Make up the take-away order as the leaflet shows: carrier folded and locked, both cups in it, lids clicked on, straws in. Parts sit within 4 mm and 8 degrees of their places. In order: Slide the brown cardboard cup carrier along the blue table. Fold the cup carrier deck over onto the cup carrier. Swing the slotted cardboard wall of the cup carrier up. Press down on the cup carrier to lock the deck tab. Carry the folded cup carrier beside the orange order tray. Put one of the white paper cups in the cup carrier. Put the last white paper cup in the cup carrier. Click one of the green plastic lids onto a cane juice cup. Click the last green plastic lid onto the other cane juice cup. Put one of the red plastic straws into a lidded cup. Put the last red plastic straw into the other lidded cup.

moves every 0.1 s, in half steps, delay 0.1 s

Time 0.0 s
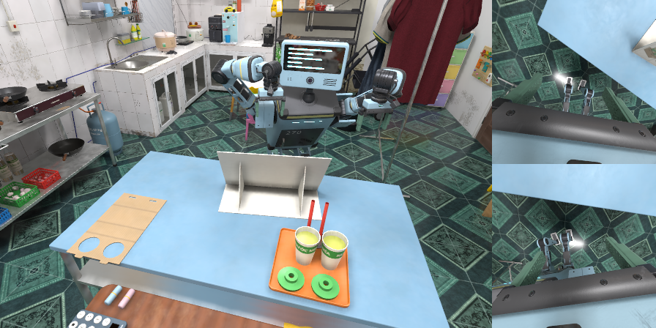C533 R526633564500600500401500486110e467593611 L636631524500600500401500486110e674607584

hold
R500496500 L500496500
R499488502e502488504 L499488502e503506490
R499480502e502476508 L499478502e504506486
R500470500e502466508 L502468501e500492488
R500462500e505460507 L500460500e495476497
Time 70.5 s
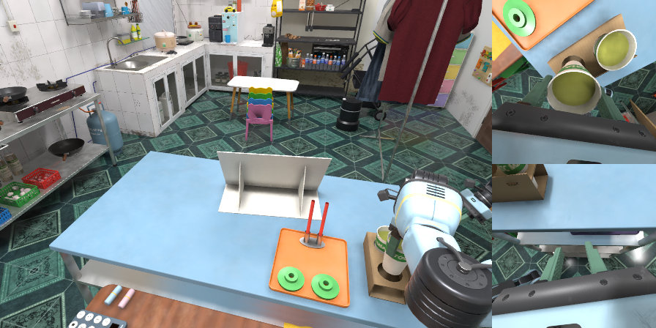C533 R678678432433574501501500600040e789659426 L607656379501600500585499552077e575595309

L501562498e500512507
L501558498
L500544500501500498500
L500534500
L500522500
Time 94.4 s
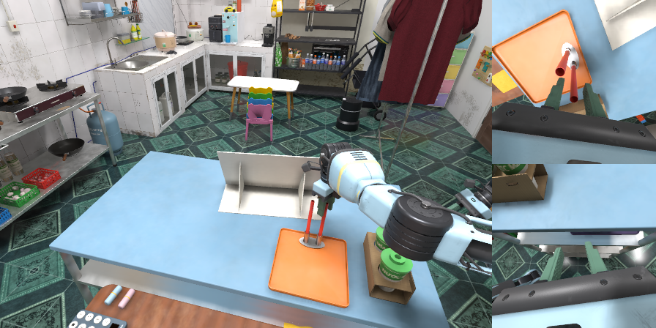C533 R678678432433574501501500600040e789659426 L562656417500600500576500565035e580596343

L500512500
hold
hold
L500500500500500500474
hold
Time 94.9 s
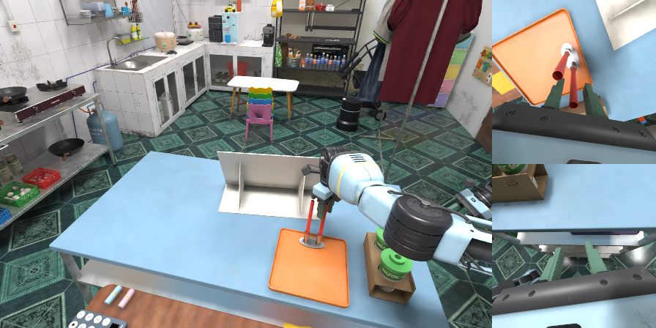C533 R678678432433574501501500600040e789659426 L563659417500600500576500565035e580596343

hold
hold
hold
hold
L500480500500500500497
L500458500
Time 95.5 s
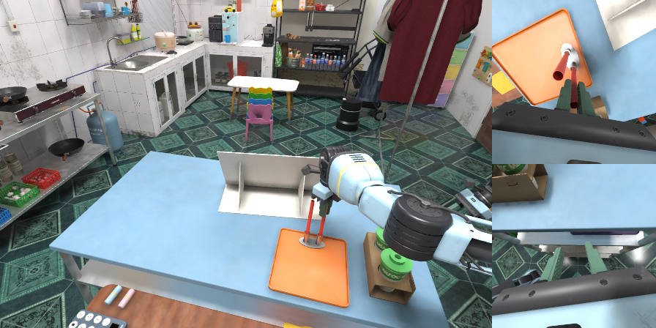C533 R678678432433574501501500600040e789659426 L562658417500600500576500565011e580596343

L498432499
L504418498
L527422490500498500500
L555434481e494468474
L572446475498496499500e495468469
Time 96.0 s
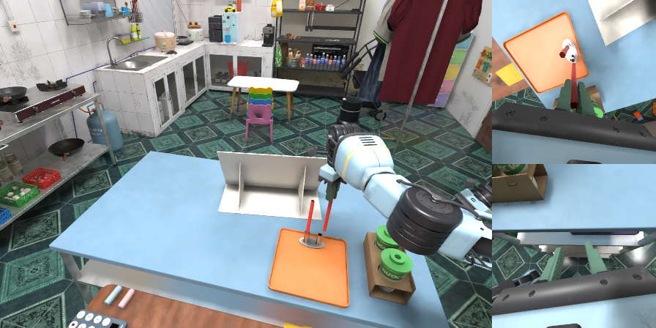C533 R678678432433574501501500600040e789659426 L567639416500600500575500566011e580589341

L582454471e495478469
L585460469500496500500
L587460470500494500500
L588464468498494499500
L588466468498496499500
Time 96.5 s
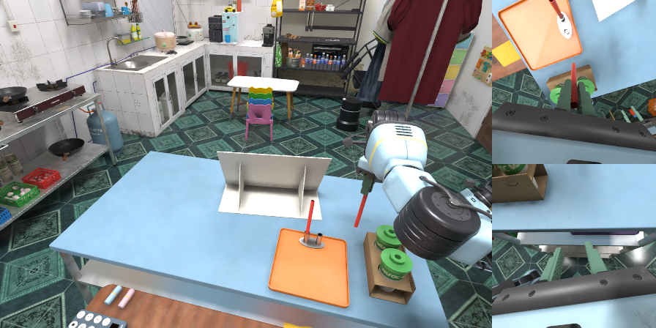C533 R678678432433574501501500600040e789659426 L589627408500600501572500569011e579583333

L586476471499496497500
L578484473499496497500e504482498
L560492480
L540496486498498499500
L520500493
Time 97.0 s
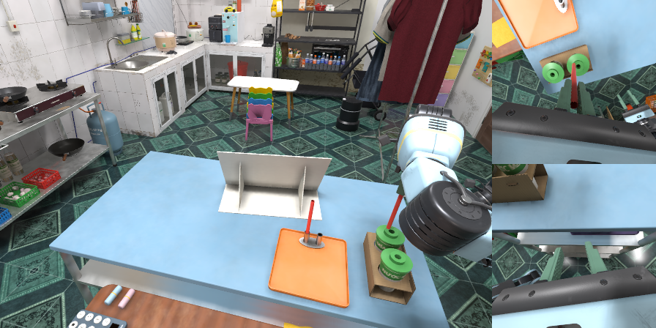C533 R678678432433574501501500600040e789659426 L609622401500600500570500571011e579579331

hold
hold
hold
L508500507
L514500512502500501500
L513500514
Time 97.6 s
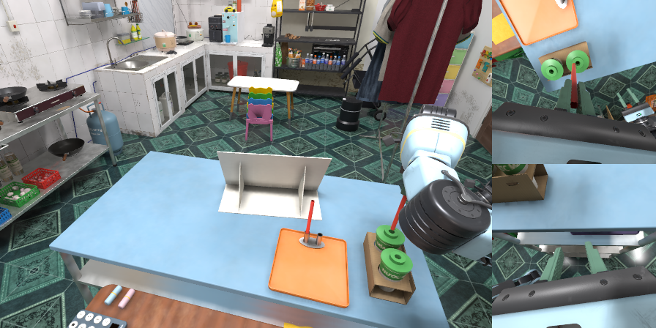C533 R678678432433574501501500600040e789659426 L611621401500600500570500571011e580579332

L508502509
L504512505
L502522501
L500524500
L500520500
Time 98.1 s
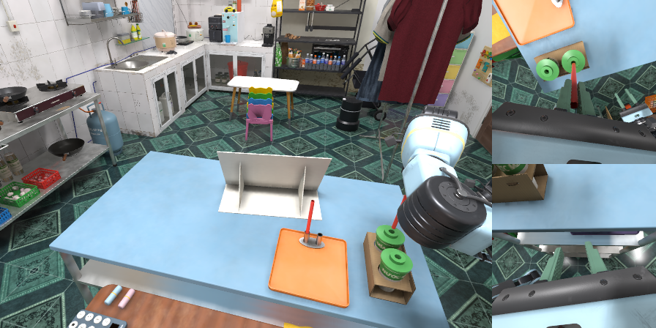C533 R678678432433574501501500600040e789659426 L613624403500600501570500571011e580579335

L500520500
L500522500
L500532500
L500544500
L500560500
